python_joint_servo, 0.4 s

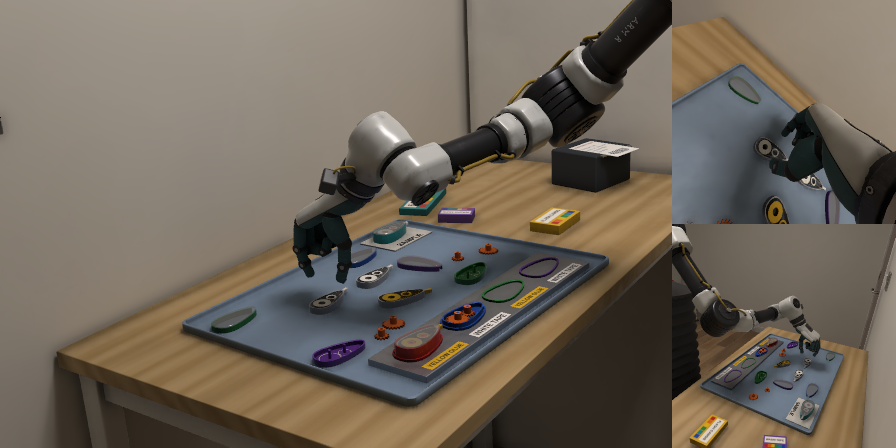R joints -3 45 91 9 -78 80, 373 -584 62, 0 1 -100, 27 -96 -1, 26, tips 15 18 124, 15 75 126, 6 44 74, -10 40 66, -21 39 60. Torso joints 387. Base. Camera 1127 418 546, -58 -75 -31, -77 63 -8
arm.servo_j([-0.058, 0.790, 1.586, 0.156, -1.364, 1.393])
arm.gripper.move(0.026)
arm.move_thumb(0.015, 0.018, 0.124)
arm.move_index(0.015, 0.075, 0.126)
arm.move_middle(0.006, 0.044, 0.074)
arm.move_ring(-0.010, 0.040, 0.066)
arm.move_little(-0.021, 0.039, 0.060)
torso.move(0.387)
base.move(0.000, 0.000, 0.000)

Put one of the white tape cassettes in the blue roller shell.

arm.servo_j([-0.053, 0.789, 1.570, 0.153, -1.347, 1.387])
arm.move_little(-0.021, 0.039, 0.059)
